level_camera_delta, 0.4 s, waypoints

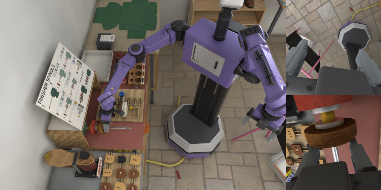R -254 1235 648, -11 96 -25, 5 26 96, 57. L 420 855 421, 0 100 0, -73 0 69, 94. Camera 1347, -3 82 57, 100 4 0

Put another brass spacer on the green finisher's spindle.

R494441573510498486474 L500500501500500500500
